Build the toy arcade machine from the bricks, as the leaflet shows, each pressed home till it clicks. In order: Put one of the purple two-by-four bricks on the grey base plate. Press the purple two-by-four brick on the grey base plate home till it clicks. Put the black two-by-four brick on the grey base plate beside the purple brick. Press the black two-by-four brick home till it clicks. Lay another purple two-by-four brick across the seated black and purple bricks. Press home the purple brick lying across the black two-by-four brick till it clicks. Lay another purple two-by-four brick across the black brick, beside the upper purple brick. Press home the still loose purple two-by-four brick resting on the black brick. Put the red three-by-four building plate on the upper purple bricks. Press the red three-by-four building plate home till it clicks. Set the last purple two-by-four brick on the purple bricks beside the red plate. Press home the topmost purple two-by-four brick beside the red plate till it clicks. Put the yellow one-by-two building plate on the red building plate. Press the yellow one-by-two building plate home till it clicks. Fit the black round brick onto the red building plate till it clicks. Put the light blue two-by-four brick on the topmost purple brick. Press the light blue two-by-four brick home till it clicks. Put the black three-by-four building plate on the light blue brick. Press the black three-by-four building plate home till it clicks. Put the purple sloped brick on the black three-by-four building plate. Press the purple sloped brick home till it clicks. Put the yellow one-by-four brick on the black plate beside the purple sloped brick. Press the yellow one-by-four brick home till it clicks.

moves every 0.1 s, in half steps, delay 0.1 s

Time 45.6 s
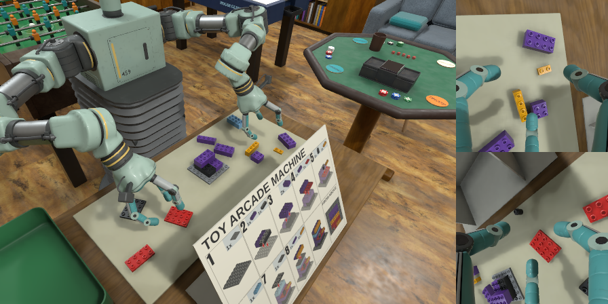C543 R471634340555582483422558524063t500461647i534520647m466520647e369595361 L539638426551586504584452475087t500552647i545474647m456474647e525580492

L543498519489456491500e492492490
L543498519491456489500e492496487
L543498519492456490500e489496483
L543498519491458489500e489496483
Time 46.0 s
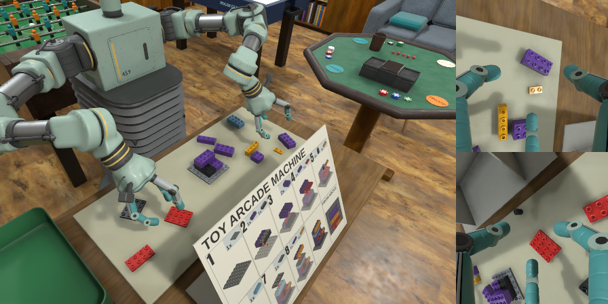C543 R471634340555582483422558524063t500461647i534520647m466520647e369595361 L546638430554583513584446501087t500552647i545474647m456474647e524578491

L543498519491458489500
L543498519491458489500
L544500520491458492500
L544504520491462492500
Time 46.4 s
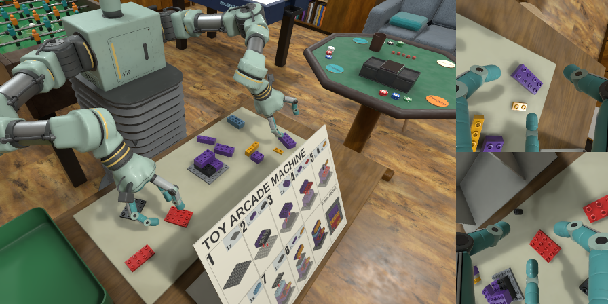C543 R471635340555582483422558524063t500461647i534520647m466520647e369595361 L554638433554581523577441525087t500552647i545474647m456474647e523578489

L540512519494476494500
L533518515
L521516512
hold
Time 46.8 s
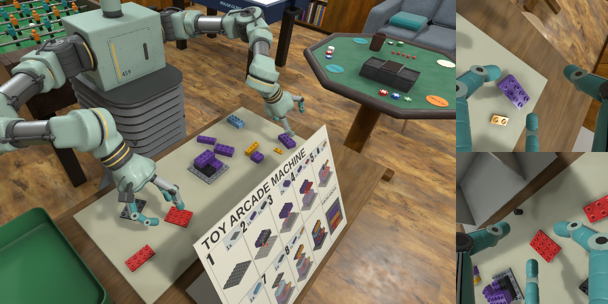C543 R471635340555582483422558524063t500461647i534520647m466520647e369595361 L560640435553580528571440537087t500552647i545474647m456474647e524581489

hold
hold
L504516493
L511536483
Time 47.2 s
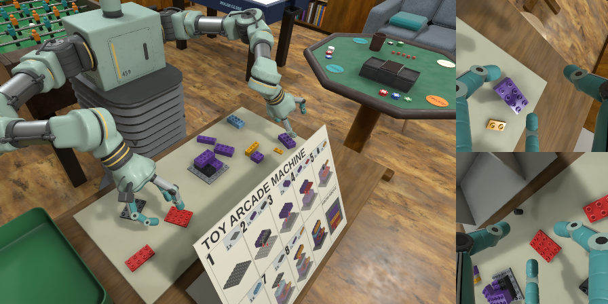C543 R471634340555582483422558524063t500461647i534520647m466520647e369595361 L562642435553580528571440537087t500552647i545474647m456474647e524582489

L513552480
L510550485498500499500t500496500i497502500m504502500
L504540493t500495500i496503500m504503500
L500528500t500495500i496503500m504503500
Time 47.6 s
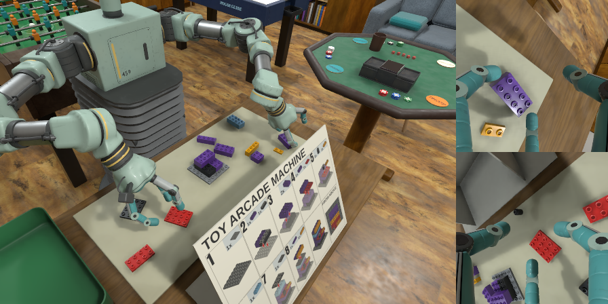C543 R471635340555582483422558524063t500461647i534520647m466520647e369595361 L564650432553580528571440537084t500550647i543475647m457475647e523588485

L498518503t500495500i496503500m504503500
L498510503t500498500i498501500m503501500
Lt500495499i493503499m507503499
Lt500498500i498501500m502501500
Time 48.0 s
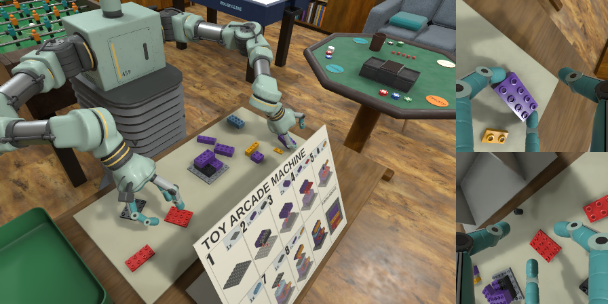C543 R471634340555582483422558524063t500461647i534520647m466520647e369595361 L564653432554580528570440537073t500545647i539478647m462478647e523591485

Lt500495499i494503499m506503499
Lt500501500i499500500m500499500
Lt500501500
Li498499500
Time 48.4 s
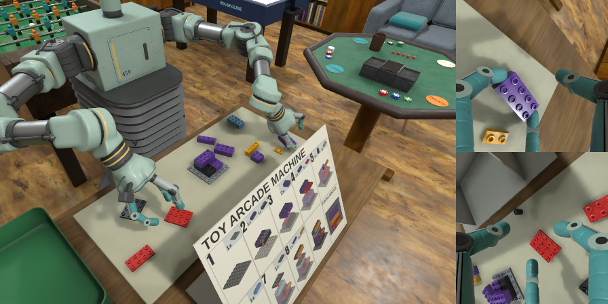C543 R471634340555582483422558524063t500461647i534520647m466520647e369595361 L564653432554580528570440537071t500542646i539479647m462479646e523591485

L501494503m501499500
L497484501m502499500
L486462496
L469442485500504500500
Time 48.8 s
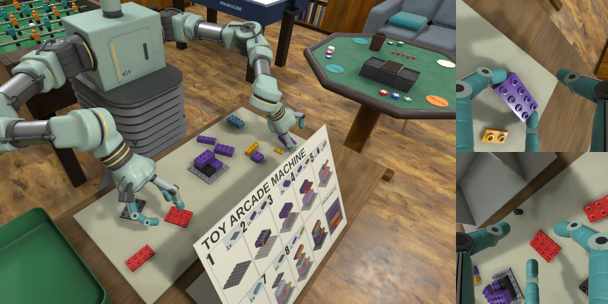C543 R471635340555582483422558524063t500461647i534520647m466520647e369595361 L563651432553580528571440537072t500543646i538478647m461478647e523590484

L447444472500518500500
L429462463500534500500i497501500m503501500
L419478459500544500500
L418484458500546500500
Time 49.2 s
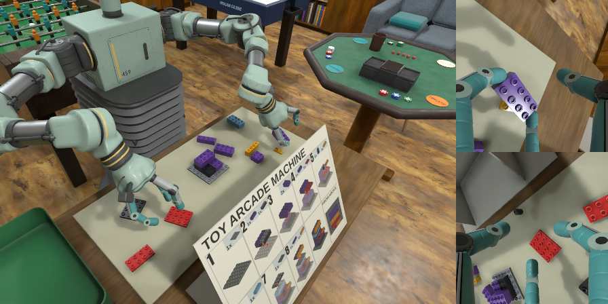C543 R471634340555582483422558524063t500461647i534520647m466520647e369595361 L553644425557580519576440525072t500543646i538478647m461478647e521583484

L418486458500546500500
L416488456499546502500m503501500
L417488455499546502500
L417486455502548501500
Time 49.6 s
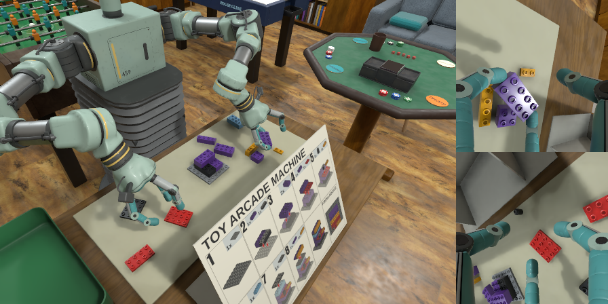C543 R471635340555582483422558524063t500461647i534520647m466520647e369595361 L538642416560580502580440503072t500543646i538478647m461478647e519581482

L417486455502548501500m504501500
L417486455500548500500i497501500
L416488456499546502500i496501500
L416488456499546502500
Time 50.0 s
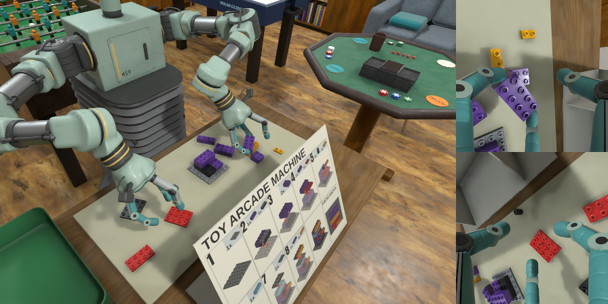C543 R471635340555582483422558524063t500461647i534520647m466520647e369595361 L524640407558580485577440480071t500543646i539478647m462478647e517579479

L419488456499546502500
L419488456500546500500m504501499
L419488456500546500500
L422488458500544500500i496500499
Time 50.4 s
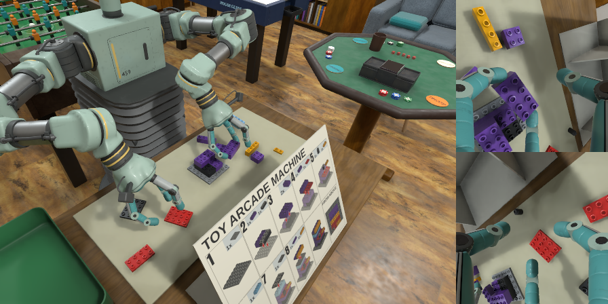C543 R471635340555582483422558524063t500461647i534520647m466520647e369595361 L509638398552580470569440459071t500543646i538478647m462478647e514579476

L432496462500532500500
L446504469499520502500
L466510482i495501499
L484508495
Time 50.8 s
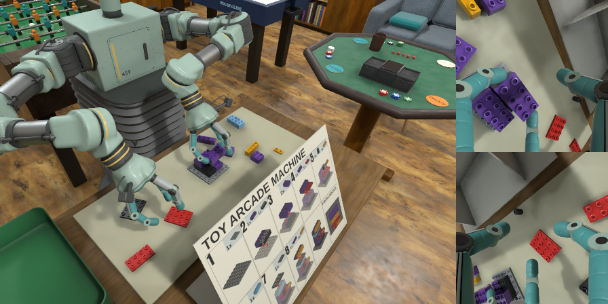C543 R471635340555582483422558524063t500461647i534520647m466520647e369595361 L499639391546580462562440449071t500543646i538478647m462478647e510580472

L496504502
hold
Lm505500499
L501498503
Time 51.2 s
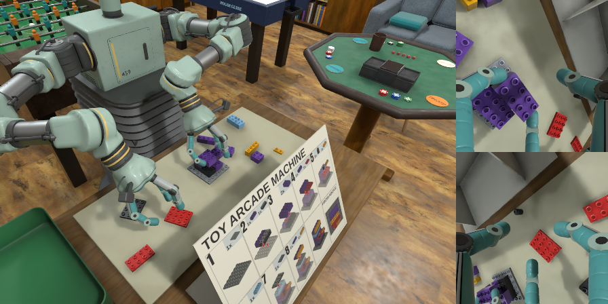C543 R471634340555582483422558524063t500461647i534520647m466520647e369595361 L498640391546580462562440449071t500543646i538478646m462478646e510581471

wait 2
L501502503498500499500
L502508504
L502516504498500499500
L499520504i495500500m505500500
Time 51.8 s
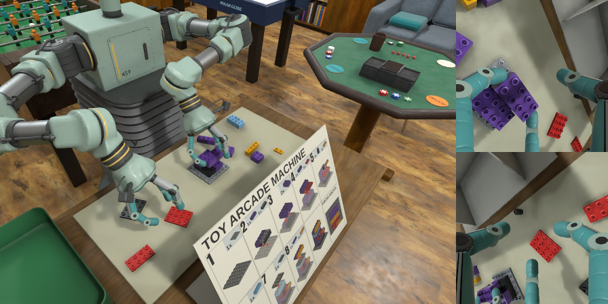C543 R471634340555582483422558524063t500461647i534520647m466520647e369595361 L499641391546580461562440449071t500543646i538478646m462478646e511582471

L498520503
L497518505m505501500
L498514503i495501500
L499510504
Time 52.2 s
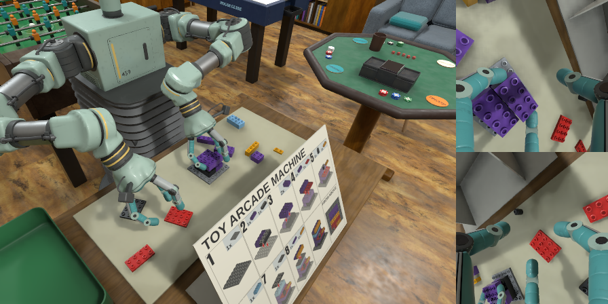C543 R471635340555582483422558524063t500461647i534520647m466520647e369595361 L499645391546580461561440449071t500543646i538478647m462478647e511584471

L499506504
L499504504
Li495501499
L501502503m506500499
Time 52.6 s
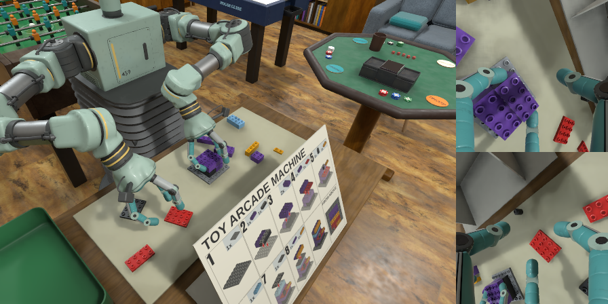C543 R471634340555582483422558524063t500461647i534520647m466520647e369595361 L498646392546580461561440449071t500543646i538479647m462479647e511585471

hold
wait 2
Lt500509500i503495500m498495500
L502498501i504494500m496494500
Li505494500m496493500
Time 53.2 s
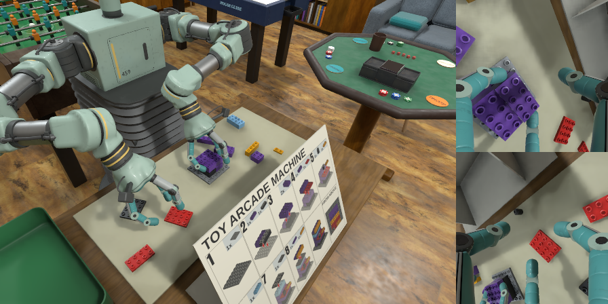C543 R471635340555582483422558524063t500461647i534520647m466520647e369595361 L499647391546580461562440449079t500550646i540476647m460476646e511585471

Li505497500m496496500
Li504500500m496500500
hold
hold
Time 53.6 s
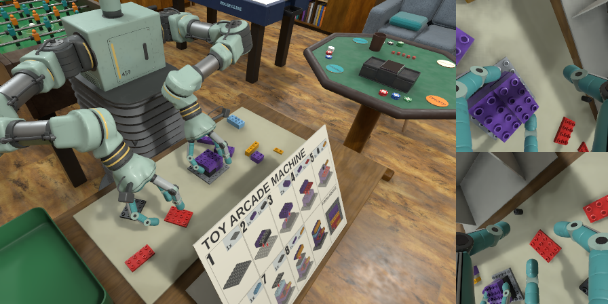C543 R471634340555582483422558524063t500461647i534520647m466520647e369595361 L499647391546580461562440449087t500552646i545474647m456474646e511585471

L501480503504500508500
L500464500511500519500
L498452492517502528500
L494458484522502536500
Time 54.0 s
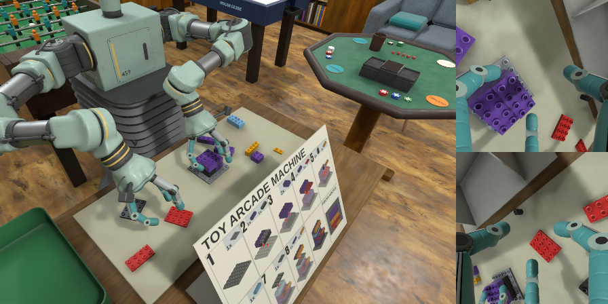C543 R471634340555582483422558524063t500461647i534520647m466520647e369595361 L499643391541584465565446447087t500552646i545474647m455474646e511584471

L489470473524504540500
L484484466524504540500
L483494460524504540500
L484500463523502537500
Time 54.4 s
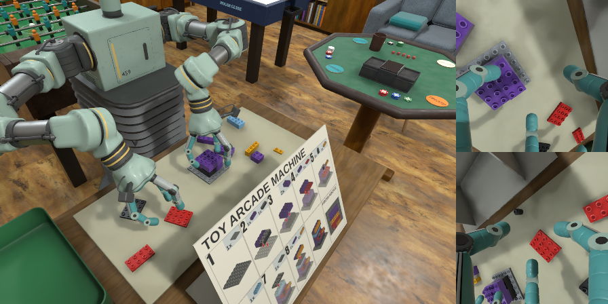C543 R471635340555582483422558524063t500461647i534520647m466520647e369595361 L496639385516596479575474439087t500552646i545474647m455474646e505584466

L487510472520502532500
L492518483515502524500
R499496504 L497524493509500516500
L500526500
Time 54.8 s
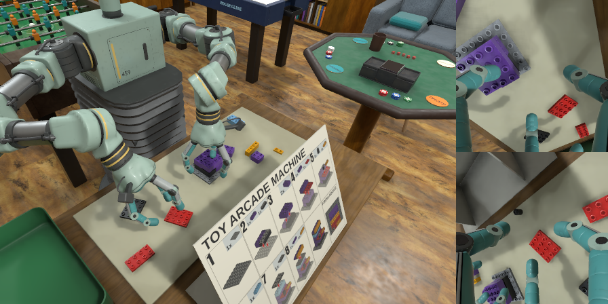C543 R471635340555582483422558524063t500461647i534520647m466520647e369595361 L494642381500599489577493436087t500552646i545474647m455474646e498586459

L500530500
L498532499
L498540496
L497548493
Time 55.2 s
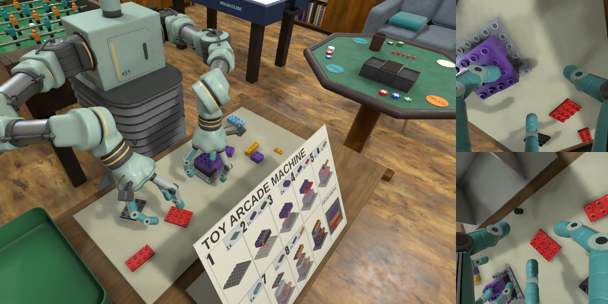C543 R471634341555582483422558524063t500461647i534520647m466520647e369595361 L493646381499600491577495437088t500552646i546474644m455474646e495589457

L500544493
Li499500504
Li499500506
hold
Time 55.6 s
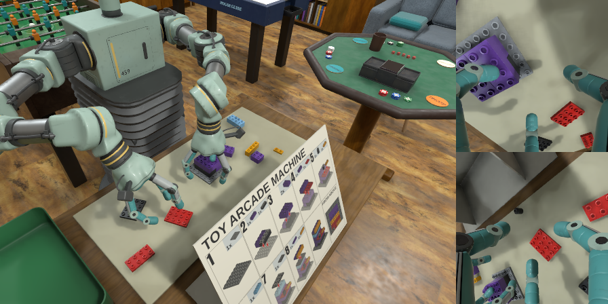C543 R471634341555582483422558524063t500461647i534520647m466520647e370596361 L493646381499600494577496437088t500552646i546474642m455474646e491590454

Li498499507
R503502502 L501534496i498499507
R514518514 L501522498i498499507
R526534527 L502506501i498499507
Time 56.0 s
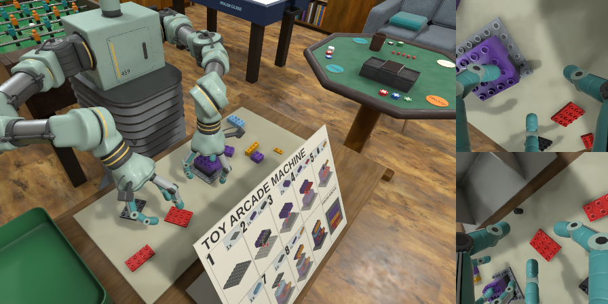C543 R471635341555582483422558524063t500461647i534520647m466520647e370596361 L493646381500600494577497437087t500552646i546475645m455474646e491590454

R531542533 L502494504i499498506
R526534529 L506482506
R514518522 L517464514489502502500i500497502
R504504512500500500500 L531448523490506501500i501498500
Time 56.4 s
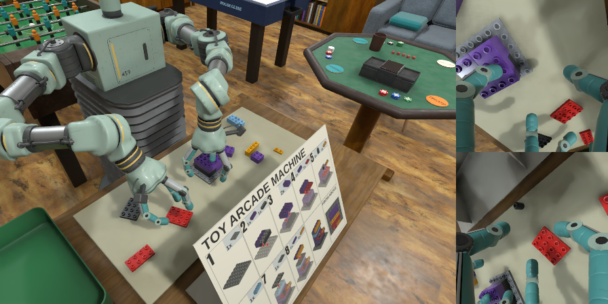C543 R476642346555582483422557524063t500461647i534520647m466520647e373599360 L494643381499600492577496436087t500552646i544473651m455474646e495587457

L545452530487518498500i500500497
L552472534483530496500t500496500i512494496m504502500
L555490536482538495500t500488500i505498496m510506500
R501498503 L558498536482540495500t500488500i496504498m510506500
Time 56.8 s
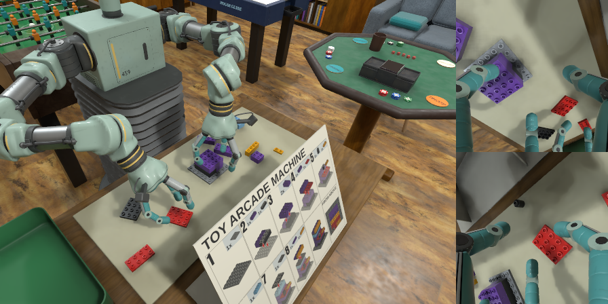C543 R476642346555582483422557524063t500461647i534520647m466520647e373599360 L503637386499599483566488426086t500547647i550470648m459476646e507584467

L558500536482542495500t500488500i492505499m510506500
L558500536482542495500t500489500i490506500m510506500
L557500538482542495500t500495500i490506500m504503500
L557502538481540497500t500496500i490506500m504503500
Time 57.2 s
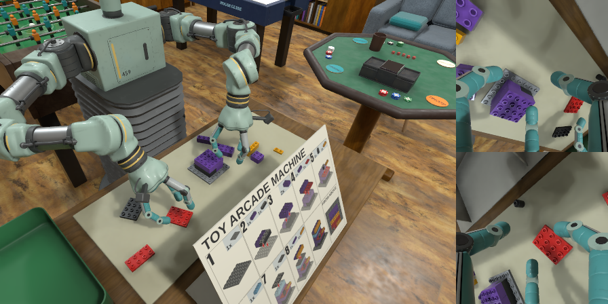C543 R476642346555582483422557525063t500461647i534520647m466520647e373599360 L512638391497597474548479415061t500534647i541476647m470482646e515586475

L558502536481540497500i490506500m503502500
L558500536482540495500i499501500m502501500
L556500535482542495500t500495499i496503499m506503499
L556500535482542495500t500499500i495503500m501500500
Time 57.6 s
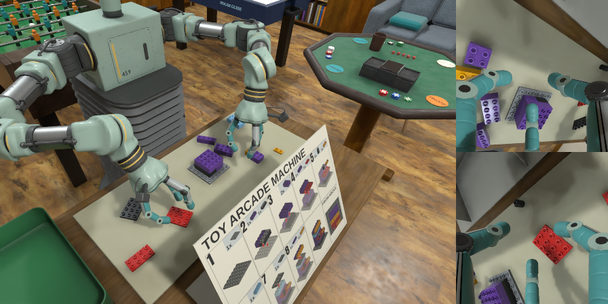C543 R476642346555582483422557525063t500461647i534520647m466520647e373599360 L522638397492593465525468409051t500531646i533481647m473484646e524589487

L559502534482542495500t500501500i496502500
L559502534480540494500t500501500i499500500
L558502536480540494500t500501500i498501500
L558500536480542494500m499500500
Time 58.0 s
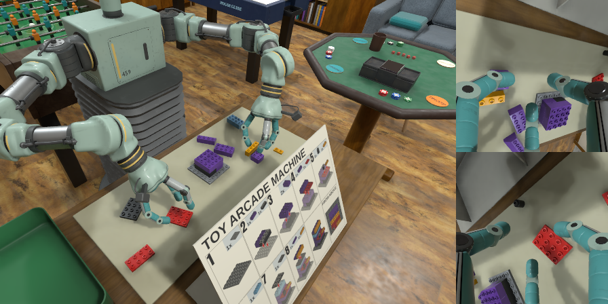C543 R476642346555582483422557525063t500461647i534520647m466520647e373599360 L533639403484589457497456410046t500530646i529483647m474485646e530594498

L558500536482542495500
L559500534482542495500
L559500534482542495500
L557502533482542495500
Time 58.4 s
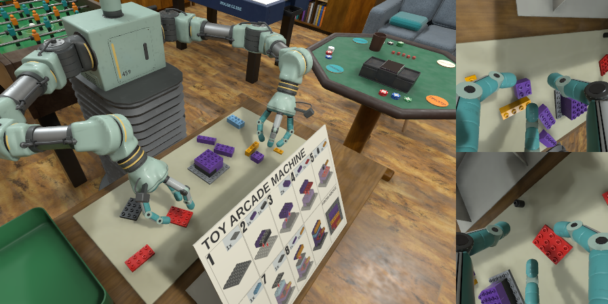C543 R476642346555582483422557525063t500461647i534520647m466520647e373599360 L543639408475584452474447420046t500531646i527484647m473485646e532597502

L556502535482540495500
L553504533483536496500
L543512526488526497500
L530520520
